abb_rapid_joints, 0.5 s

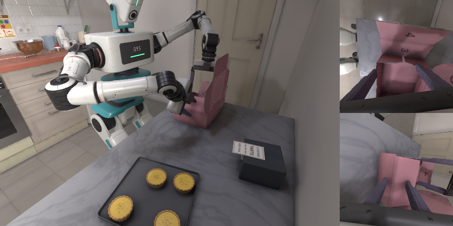R joints 80 42 -79 90 -60 62 -145, 493 -39 888, -5 74 -67, -4 67 74, 56. L joints 124 36 -125 102 -59 65 -19, 459 143 884, 0 -18 -98, 94 33 -5, 117. Torso joints 260. Base. Camera 811 -626 1242, -52 70 -50, 81 59 -1
T_ROB_R: MoveAbsJ [79.6,42.4,-79.3,90.4,-59.9,62.4,-145.1], vmax, fine, tool0;
T_ROB_R: g_MoveTo 56.4;
T_ROB_L: MoveAbsJ [123.5,36.2,-124.8,101.6,-59.1,64.7,-19.2], vmax, fine, tool0;
T_ROB_L: g_MoveTo 116.9;
Set_torso [259.8];
Set_base [0.0,0.0,0.0];

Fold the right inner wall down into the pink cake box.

T_ROB_R: MoveAbsJ [94.9,26.5,-90.8,86.8,-74.5,75.4,-124.7], vmax, fine, tool0;
T_ROB_R: g_MoveTo 56.5;
T_ROB_L: MoveAbsJ [122.3,35.9,-125.6,101.6,-59.9,63.4,-18.8], vmax, fine, tool0;
